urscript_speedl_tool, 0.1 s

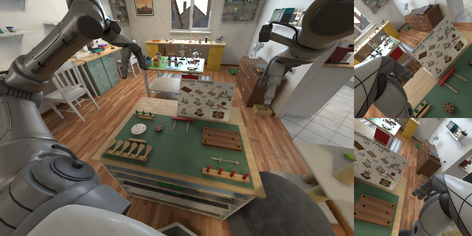R 279 189 339, 0 100 0, 47 0 88, 104, tips 9 -10 133, 25 112 135, 7 113 135, -11 113 131. L -179 186 522, 0 100 0, -47 0 -88, 104, tips 9 10 133, 25 -112 135, 7 -113 135, -11 -113 131. Base. Camera 648, 0 66 75, 100 0 0

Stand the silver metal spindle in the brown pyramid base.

speedl(in_tool([0.014, 0.010, 0.004, 0.00, 0.00, 0.00]), a=5) # right
rq_move(0) # right
set_thumb([0.000, 0.000, 0.000]) # right
set_index([0.000, 0.000, 0.000]) # right
set_middle([0.000, 0.000, 0.000]) # right
set_ring([0.000, 0.000, 0.000]) # right
speedl(in_tool([-0.014, -0.010, 0.009, 0.00, 0.00, 0.00]), a=5) # left
rq_move(0) # left
set_thumb([0.000, 0.000, 0.000]) # left
set_index([0.000, 0.000, 0.000]) # left
set_middle([0.000, 0.000, 0.000]) # left
set_ring([0.000, 0.000, 0.000]) # left
set_base([0.000, 0.000, 0.00])
